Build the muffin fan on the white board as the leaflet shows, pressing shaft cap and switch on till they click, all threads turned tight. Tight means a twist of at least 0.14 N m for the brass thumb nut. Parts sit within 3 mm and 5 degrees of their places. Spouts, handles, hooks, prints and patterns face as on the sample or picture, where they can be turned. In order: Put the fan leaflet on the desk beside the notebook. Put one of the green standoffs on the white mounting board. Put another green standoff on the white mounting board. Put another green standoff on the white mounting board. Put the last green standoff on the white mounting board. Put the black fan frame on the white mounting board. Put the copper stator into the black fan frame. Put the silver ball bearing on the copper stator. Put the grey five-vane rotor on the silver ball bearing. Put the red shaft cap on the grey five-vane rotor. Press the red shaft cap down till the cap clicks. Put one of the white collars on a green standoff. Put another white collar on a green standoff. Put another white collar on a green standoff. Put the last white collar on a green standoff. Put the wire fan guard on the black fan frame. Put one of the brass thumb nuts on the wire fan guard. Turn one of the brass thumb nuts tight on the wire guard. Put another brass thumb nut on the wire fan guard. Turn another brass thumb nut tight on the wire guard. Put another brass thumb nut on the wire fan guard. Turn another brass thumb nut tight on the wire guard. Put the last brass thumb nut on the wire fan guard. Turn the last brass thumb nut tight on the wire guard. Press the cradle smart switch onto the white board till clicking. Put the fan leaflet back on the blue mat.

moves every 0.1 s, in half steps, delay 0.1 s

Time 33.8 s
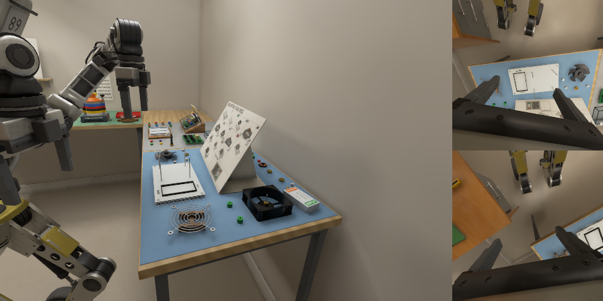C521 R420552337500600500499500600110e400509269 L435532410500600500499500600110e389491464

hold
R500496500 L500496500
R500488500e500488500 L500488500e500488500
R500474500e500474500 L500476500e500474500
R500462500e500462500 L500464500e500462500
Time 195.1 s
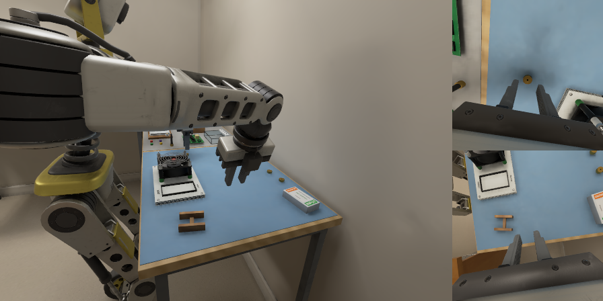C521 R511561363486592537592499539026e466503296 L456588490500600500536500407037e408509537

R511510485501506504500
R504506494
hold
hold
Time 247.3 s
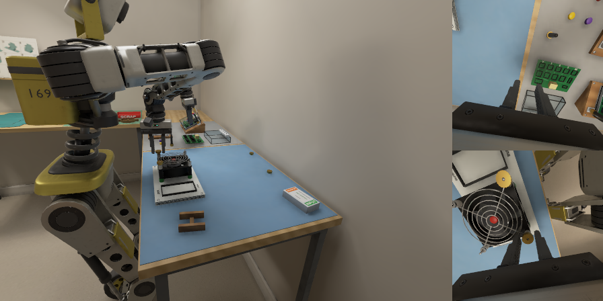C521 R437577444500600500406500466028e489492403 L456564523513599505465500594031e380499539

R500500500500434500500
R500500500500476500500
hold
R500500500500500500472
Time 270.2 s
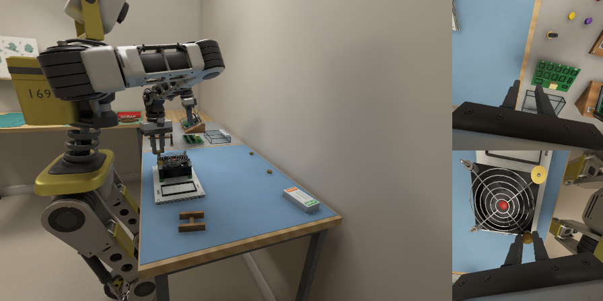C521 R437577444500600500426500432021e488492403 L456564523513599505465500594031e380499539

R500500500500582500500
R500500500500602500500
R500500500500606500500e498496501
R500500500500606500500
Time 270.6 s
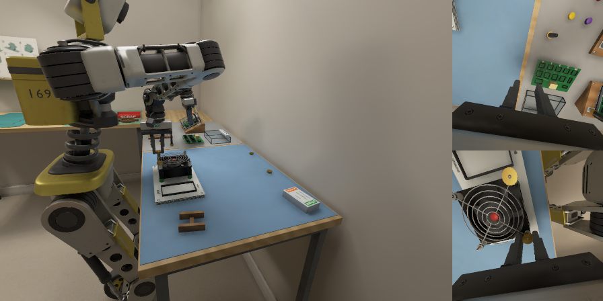C521 R437577444500600500403500475021e489492403 L456564523513599505465500594031e380499539

R500500500500606500500
R500500500500606500500
R500500500500606500500
R500500500500606500500
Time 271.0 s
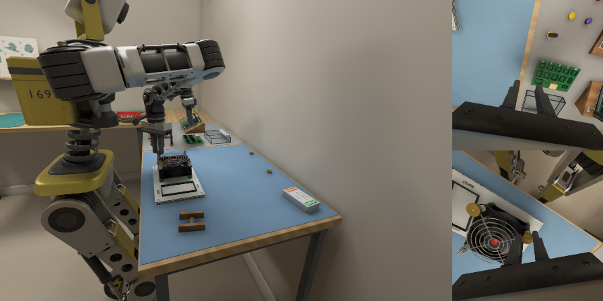C521 R437577444500600500419500559021e489492403 L456564523513599505465500594031e380499539

R500500500498606501500
R500500500498606501500e495494504
R500500500499606498500
R500500500499606498500
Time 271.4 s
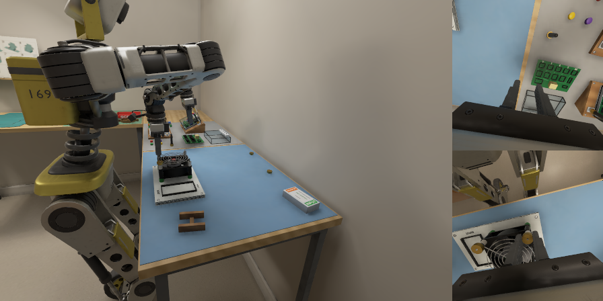C521 R437578444499600500474500597021e489492403 L456564523513599505465500594031e380499539

R500500500499606498500
R500500500498606501500
R500500500498606501500
R500500500500606500500
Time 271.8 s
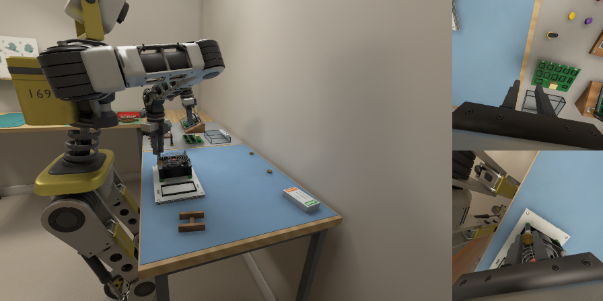C521 R437578444500600500549500587021e488492403 L456564523513599505465500594031e380499539

R500500500500606500500
R500500500498608501500
R500500500498606501500
R500500500500606500500
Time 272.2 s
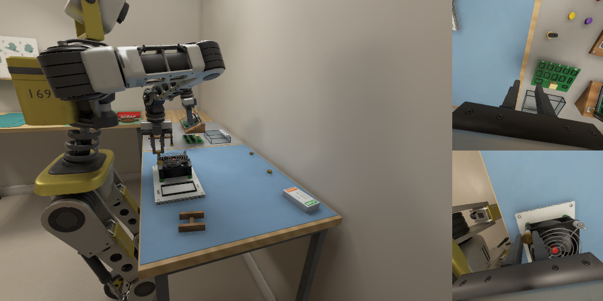C521 R437578444500600500596500527021e489493403 L456564523513599505465500594031e380499539

R500500500500606500500e500498500
R500500500500606500500
R500500500500608500500
R500500500498608501500
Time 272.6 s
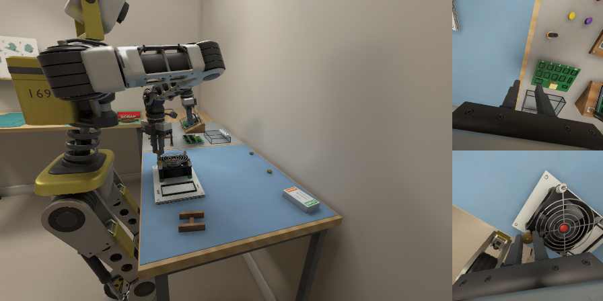C521 R437578444500600500588500452021e489493403 L456564523513599505465500594031e380499539

R500500500498602501500e500500500
R500500500500574500500
R500500500499544498500
R500500500500520500500
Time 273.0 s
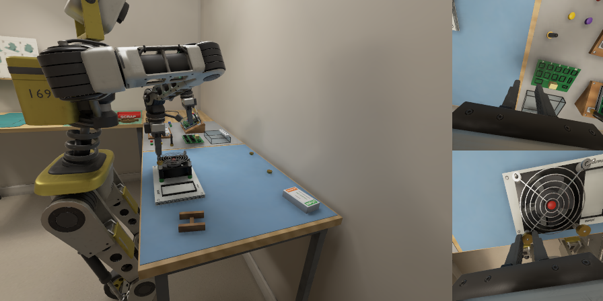C521 R437578444499600500535500406019e489493403 L456564523513599505465500594031e380499539

R500500500500508500500
hold
hold
R500500500500502500512
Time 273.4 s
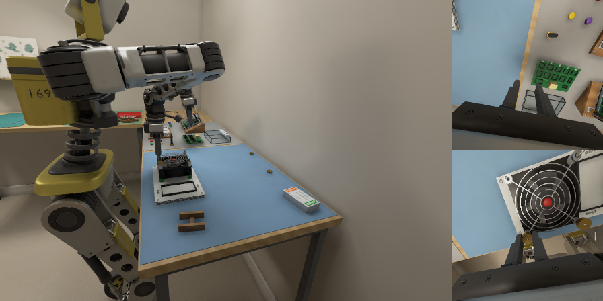C521 R437578444500600500530500405019e489493403 L456564523513599505465500594031e380499539

hold
hold
hold
R500498500
R504488500
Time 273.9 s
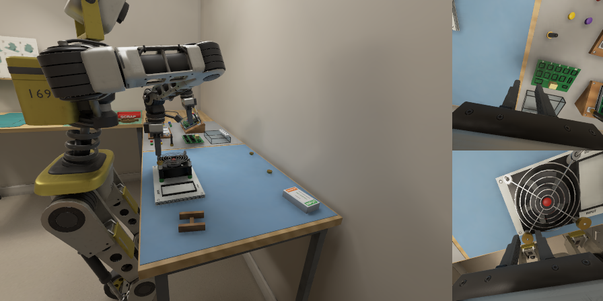C521 R437578444500600500529500404031e489493403 L456564523513599505465500594031e380499539

R515478500501498497507
R545476504501498493500
R576480508503498490500
R599490510504498490500
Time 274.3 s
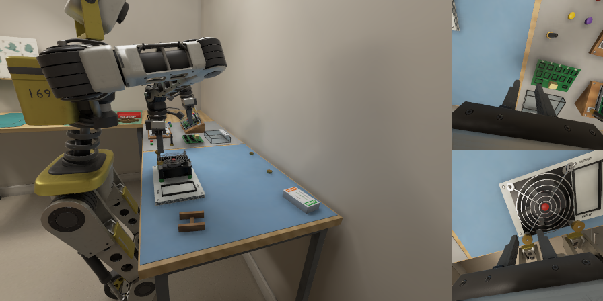C521 R442574444502600501530500405038e490490400 L456564523513599505465500594031e380499539

R608498511506498487500
R610502510506500487500
R610504512506500487500e515490462
R611508509505498485500
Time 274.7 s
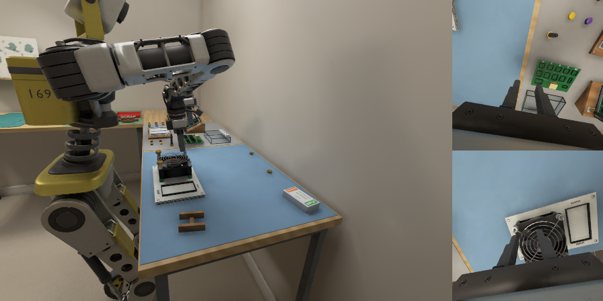C521 R464573446510599504531501405038e495488390 L456564523513599505465500594031e380499539

R612508511505498485500
R610510510505498485500
R610512510505498485500
R608512511506498487500
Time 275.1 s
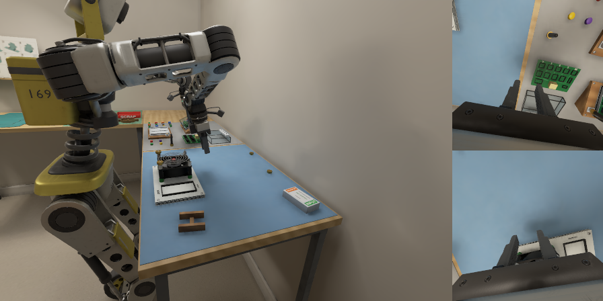C521 R488575448520598508532501405038e498488383 L456564523513599505465500594031e380499539

R608514511506498487500e506512489
R610514512505498485500
R610514512505498485500
R608516511505498485500
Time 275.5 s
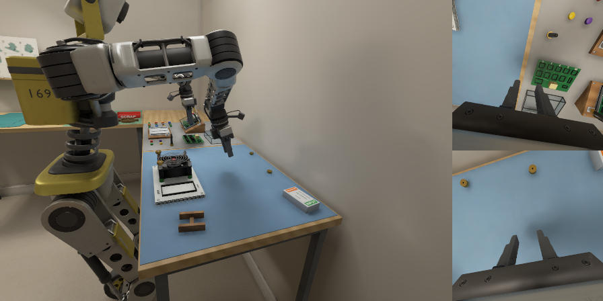C521 R511577450530595511533501406038e499491380 L456563523513599505465500594031e380499539

R607516509506500487500
R608518511506500487500
R606520512505498485500
R598520513505498485500
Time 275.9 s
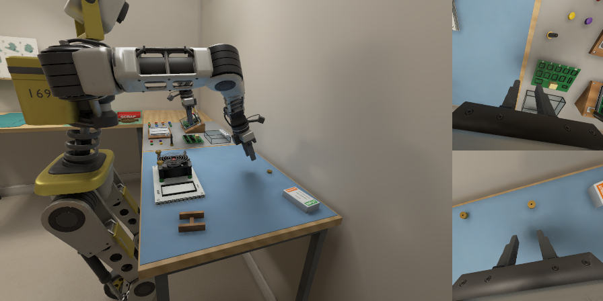C521 R534581451539591514534500406038e500498381 L456564523513599505465500594031e380499539

R586520511504498490500
R561518508503500492500
R535516506502500495500
R515512505
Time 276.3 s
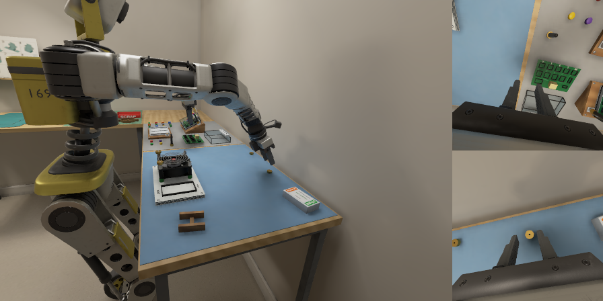C521 R554586453546587517535499406038e498508385 L456564523513599505465500594031e380499539

R503508503
R499504503502500499500
hold
hold
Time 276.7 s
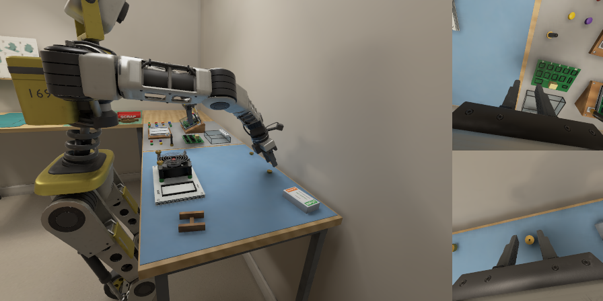C521 R555587453547587518535500406038e498509386 L456564523513599505465500594031e380499539

hold
R498510501
R497522499
R497536499
